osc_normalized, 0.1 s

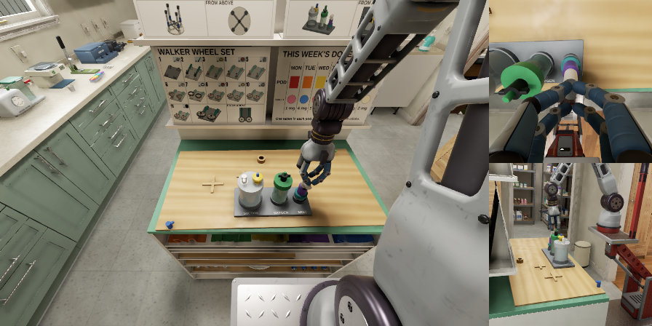R 583 -29 179, -15 0 -99, 2 -100 0, 0, tips 18 -4 147, 18 11 146, -18 10 146, -18 -6 147. Base. Head 0 47. Camera 206 190 657, 68 0 -73, 0 -100 0

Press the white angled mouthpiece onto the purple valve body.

[0.000, 0.000, -0.012, 0.000, 0.000, 0.000, 0.99, 0.000, 0.000, 0.000, 0.000, -0.009, 0.001, 0.000, -0.010, 0.000, 0.000, 0.000, 0.000, 0.000, 0.000, 0.000, 0.000, 0.000]
